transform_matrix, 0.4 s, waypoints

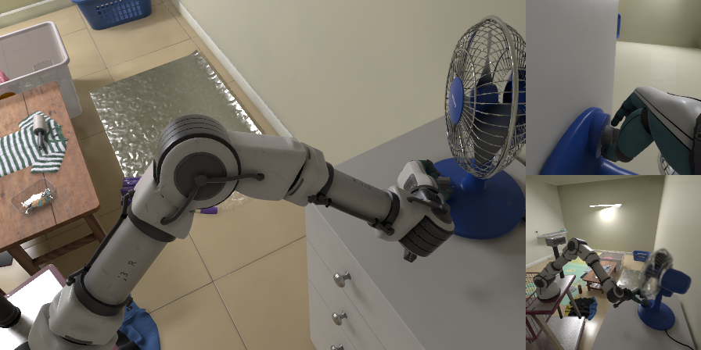R 1023 -301 1001, 84 -20 -51, 22 97 0, 20, tips 15 23 125, 15 72 126, 6 44 74, -10 40 66. Camera 395 -541 1751, 41 52 -75, 72 -69 -9
matrix: -0.496 0.225 0.839 1.023 0.112 0.974 -0.195 -0.301 -0.861 -0.003 -0.508 1.001; gripper: 0.020; thumb: 0.015 0.023 0.125; index: 0.015 0.072 0.126; middle: 0.006 0.044 0.074; ring: -0.010 0.040 0.066

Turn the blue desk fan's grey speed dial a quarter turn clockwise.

matrix: -0.495 0.225 0.839 1.024 0.111 0.974 -0.196 -0.301 -0.862 -0.003 -0.507 1.000; gripper: 0.015; thumb: 0.015 0.024 0.124; index: 0.015 0.062 0.126; middle: 0.006 0.044 0.075
